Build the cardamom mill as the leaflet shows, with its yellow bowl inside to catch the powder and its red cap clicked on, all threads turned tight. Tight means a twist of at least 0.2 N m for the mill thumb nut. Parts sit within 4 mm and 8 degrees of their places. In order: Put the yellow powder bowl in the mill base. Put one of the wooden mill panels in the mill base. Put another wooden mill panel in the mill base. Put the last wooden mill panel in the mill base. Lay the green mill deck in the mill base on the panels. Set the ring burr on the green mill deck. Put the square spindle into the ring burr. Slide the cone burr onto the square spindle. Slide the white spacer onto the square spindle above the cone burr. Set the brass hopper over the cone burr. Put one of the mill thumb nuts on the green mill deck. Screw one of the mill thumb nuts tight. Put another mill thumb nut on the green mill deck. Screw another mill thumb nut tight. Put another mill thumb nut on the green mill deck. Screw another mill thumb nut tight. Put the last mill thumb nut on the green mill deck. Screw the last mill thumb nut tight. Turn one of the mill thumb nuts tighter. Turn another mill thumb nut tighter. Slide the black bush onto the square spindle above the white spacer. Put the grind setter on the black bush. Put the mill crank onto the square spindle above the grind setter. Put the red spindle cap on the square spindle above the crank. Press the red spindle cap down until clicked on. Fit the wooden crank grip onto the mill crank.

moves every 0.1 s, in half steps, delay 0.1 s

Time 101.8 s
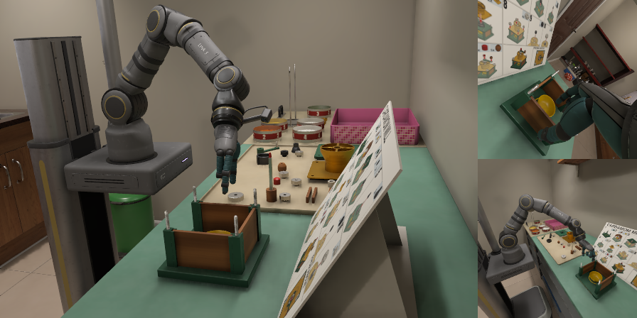C517 R492568444497600491484491402036t513506605i513573605m505536563e454492531

R548454574502458499500t500512500i500487500
R554464580502458499500t500510500i500488500
R557476588502458499500t500501500i500496500
R558484589503456501500t501515496i502483496m500500498
R558490589503456501500t500502500i500497500m500501500
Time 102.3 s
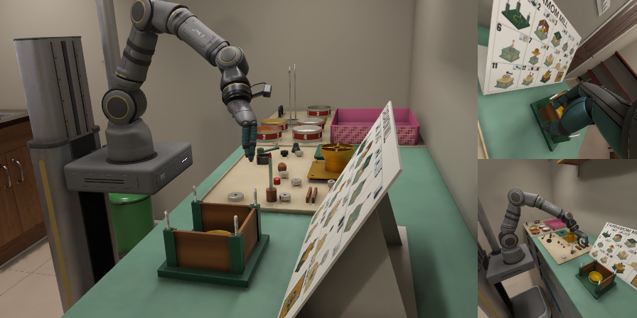C517 R504559462500600491517492402016t513519605i513559605m505536562e444484538

R558496589503456501500t501509498i501491498m500500499
R559500591503458501500t502520493i503482493m500500498
R559502591503458501500t500497501i499504501m500500501
R561504590503456501500t499492502
R560508589503456501500i496513503
